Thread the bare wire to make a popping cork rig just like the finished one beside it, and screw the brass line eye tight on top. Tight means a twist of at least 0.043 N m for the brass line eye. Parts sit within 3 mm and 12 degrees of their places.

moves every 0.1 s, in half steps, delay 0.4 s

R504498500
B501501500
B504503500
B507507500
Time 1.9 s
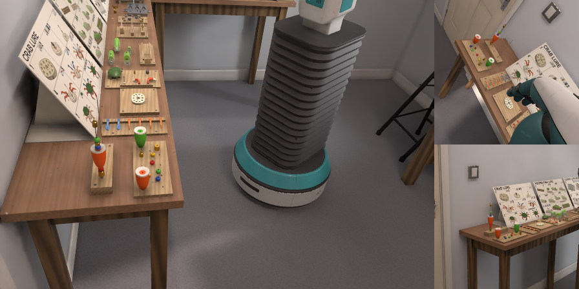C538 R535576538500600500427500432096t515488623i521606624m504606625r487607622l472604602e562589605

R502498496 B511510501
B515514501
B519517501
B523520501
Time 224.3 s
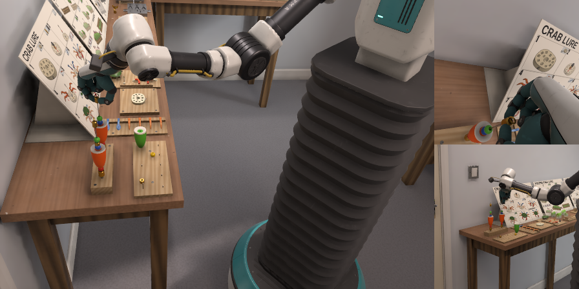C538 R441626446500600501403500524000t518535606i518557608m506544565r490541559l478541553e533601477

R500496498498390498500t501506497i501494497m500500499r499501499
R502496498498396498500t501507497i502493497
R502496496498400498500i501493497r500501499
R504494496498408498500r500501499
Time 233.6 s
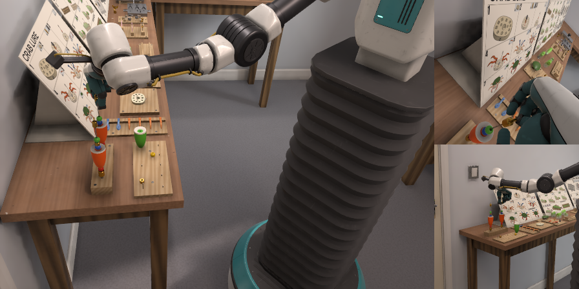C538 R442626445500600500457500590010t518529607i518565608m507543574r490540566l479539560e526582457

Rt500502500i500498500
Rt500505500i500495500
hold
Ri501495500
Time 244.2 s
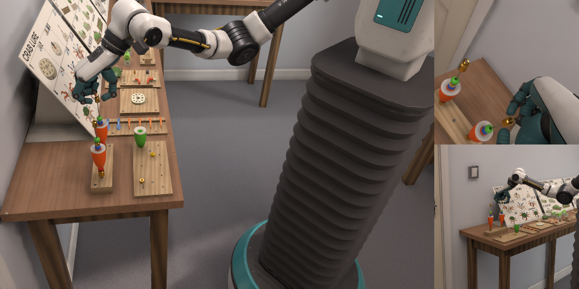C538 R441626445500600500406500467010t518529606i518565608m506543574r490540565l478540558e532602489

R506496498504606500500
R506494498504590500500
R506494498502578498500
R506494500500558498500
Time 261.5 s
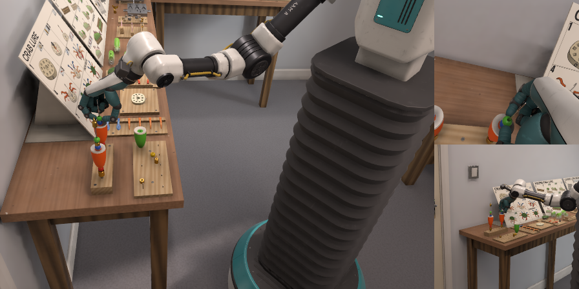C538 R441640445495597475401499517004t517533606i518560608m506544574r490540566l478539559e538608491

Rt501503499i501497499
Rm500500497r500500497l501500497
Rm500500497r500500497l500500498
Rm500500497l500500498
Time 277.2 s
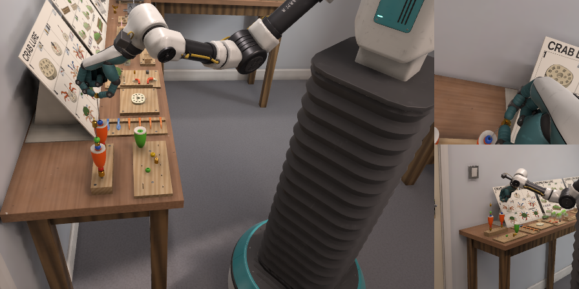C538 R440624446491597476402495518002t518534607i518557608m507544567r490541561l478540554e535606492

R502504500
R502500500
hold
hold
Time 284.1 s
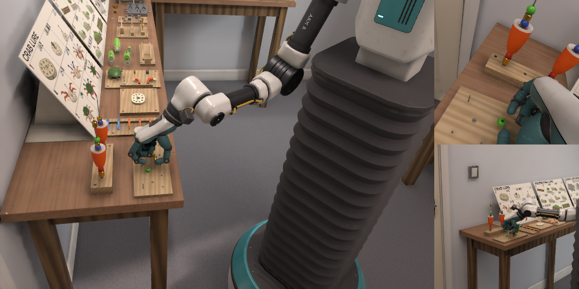C538 R474664433502597475400500491012t517528606i518566607m506543574r490540566l479539559e565621493

R498504498
R500506500
R500506500
R502508500
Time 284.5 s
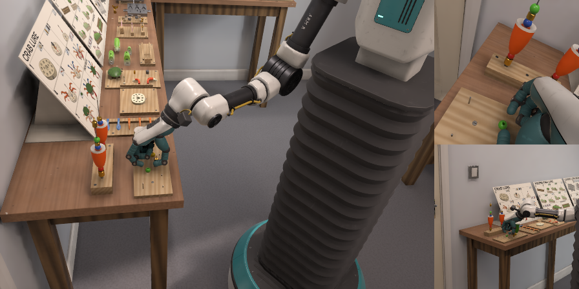C538 R473666432502597475400500490012t517528606i518566607m506543574r490540566l479539559e563621492

R502508498
R502506498
R502504500
R502504502
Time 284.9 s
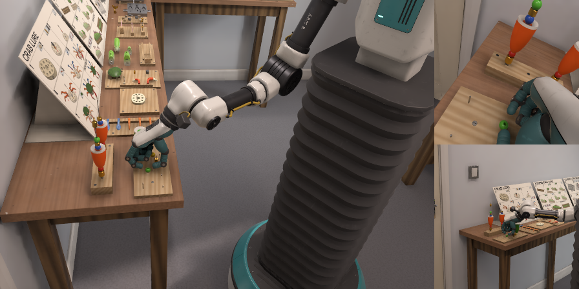C538 R473668432502597475400500490012t517528606i518566607m506543574r490540566l479539559e563621492

R502506502
R502506500
R502504498
R502502498
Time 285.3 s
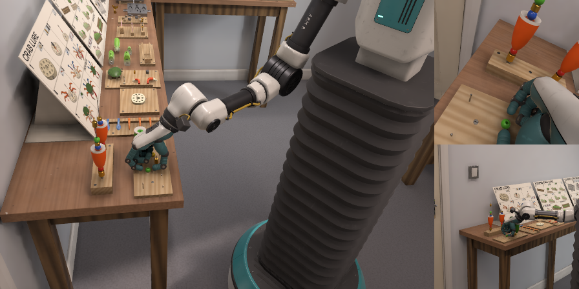C538 R473669432502597475400500490012t517528606i518566607m506543574r490540566l479539559e563621491

R502496500
hold
hold
hold
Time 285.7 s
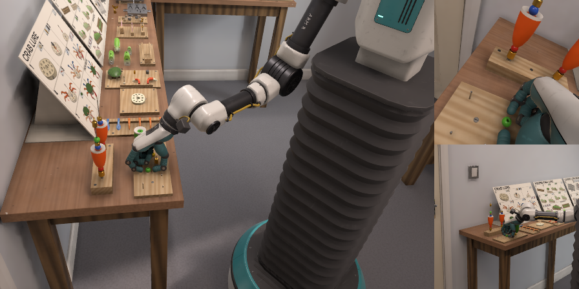C538 R473670432502597475400500490012t517528606i518566607m506543574r490540566l479539559e564621491

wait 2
Rt500505500i500495500
R502498498
hold
Ri501495500
hold
Rt500501500i500495500
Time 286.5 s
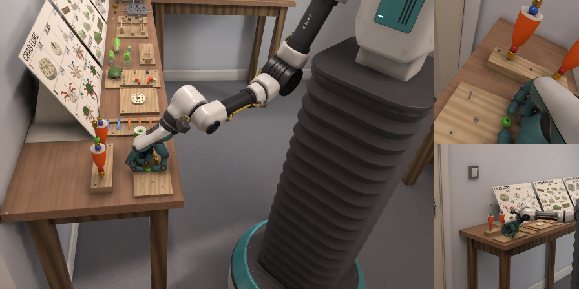C538 R473670432502597475400500490007t517531606i518563608m506543574r490540566l479539559e564621491

Rt501499500i500499500
Rt500501499i500498498m500500498r500500499l500500499
Rm500500497r500500497l500500498
Rt500503499i500497499m500500497l500500497
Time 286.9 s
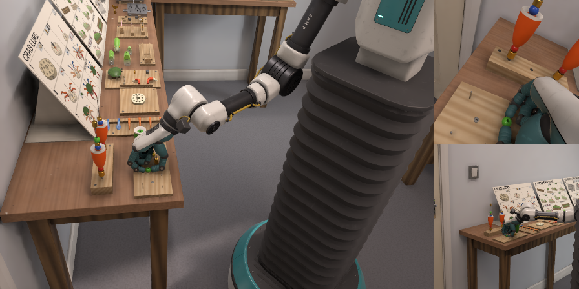C538 R473670432502597475400500490004t517533606i518559608m506543574r490540566l479539559e564621491

Rm500500497r500500497
Rm500500497r500500497l500501498
R502494500m500500497l500501498
R502488500r500501498
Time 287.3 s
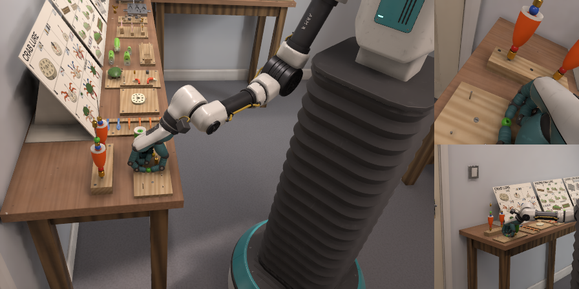C538 R473670432502597475400500490003t517533606i518558607m506543572r490540564l479539557e564621491

R502478500
R500468502
R496452506500502500500
R490432510500504500500
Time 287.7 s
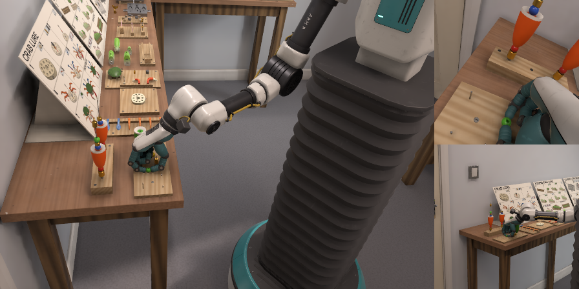C538 R473670432502597475400500490002t517534606i518558608m506544568r490540561l478540555e564621491

R479416521500508500500
R466404538500512500500
R456404552500516500500
R451406558500518500500
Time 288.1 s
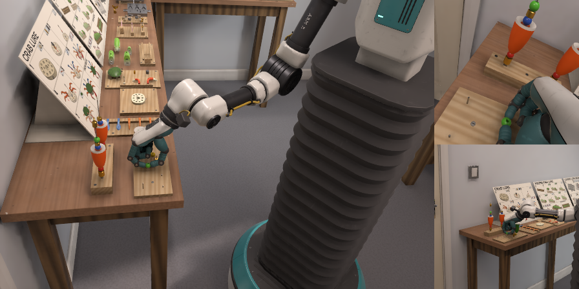C538 R472663433502597475400500491002t517534606i518558608m506543568r490541560l478540554e562620493

R451410556500518498500
R450410552500518500500
R448416540500516500500
R445424529500516500500
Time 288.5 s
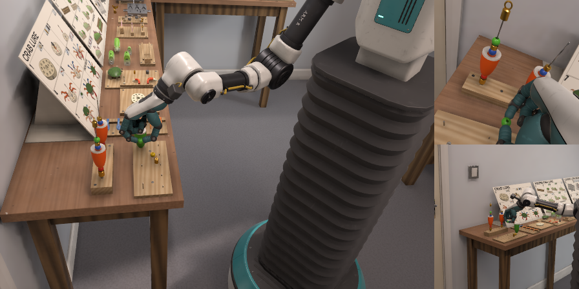C538 R464644442499597474400499502002t517534606i518558608m506543568r490541560l478540554e553617500

R445440513500512500500
R448460498500508500500
R457478486
R469488483
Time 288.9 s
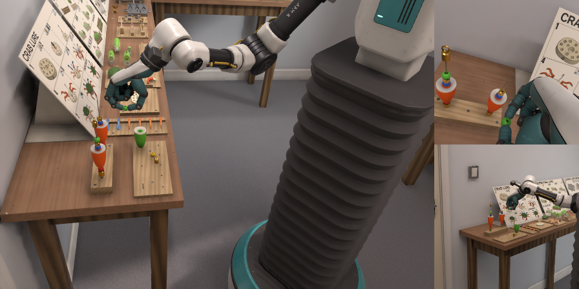C538 R454630450497596474401500512002t517534606i518558608m506543568r490541560l478540554e541609505

R481492487
hold
hold
hold
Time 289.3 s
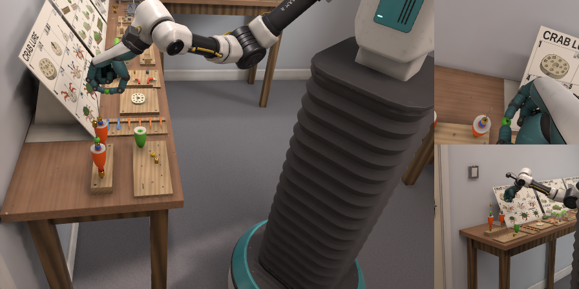C538 R444623450496596474401500517002t517534606i518558608m506543568r490541560l478540554e534605498

hold
hold
R502496496
R500498490
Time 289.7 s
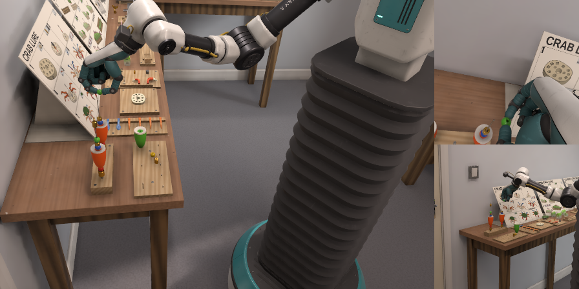C538 R442623449496597474401500517002t517534606i518558608m506543568r490541560l478540554e534605497

R499498488
R499498486
R499498488
R499498488
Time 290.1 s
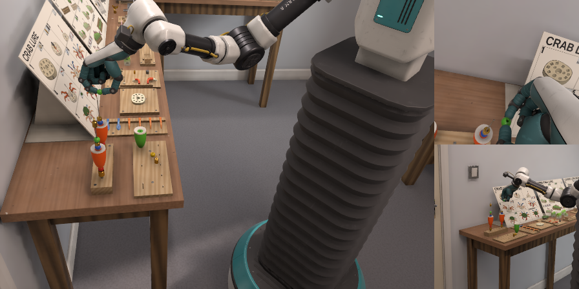C538 R442623448496596474401500517002t517534606i518558608m506543568r490541560l478540554e534605496

R500498490
R502502492
R502504496
R502506498
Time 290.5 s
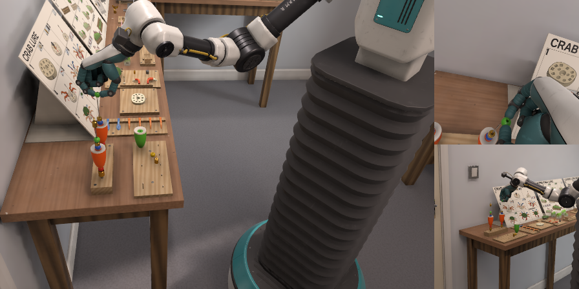C538 R441623446496596474401500516002t517534606i518558608m506543568r490541560l478540554e534604493

R502508500
R502510500
R502510500
R502508500
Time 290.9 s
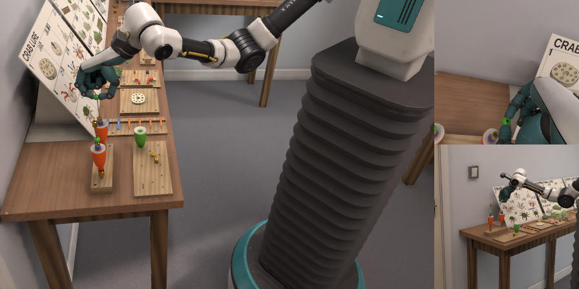C538 R441625445496596474401500516002t517534606i518558608m506543568r490541560l478540554e534604491

R504506500
R504506498
R506504498
hold
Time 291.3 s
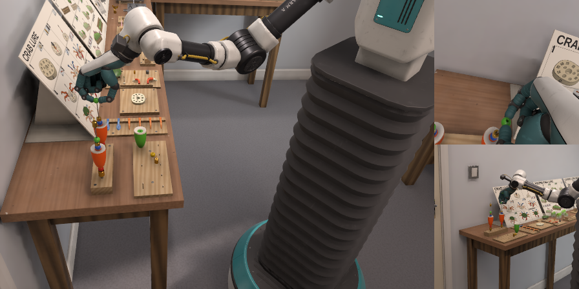C538 R441627445496597474401500517002t517534606i518558608m506543568r490541560l478540554e534605491

Ri501497498m500501499r499501499
R502496500
hold
hold
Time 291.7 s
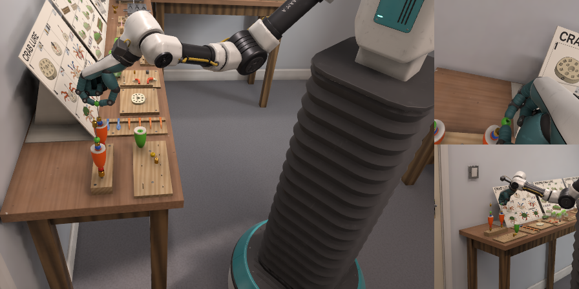C538 R441629444496596474401500517002t517534606i518558608m506543568r490541560l478540554e535606491

hold
hold
R504510502
R504524506
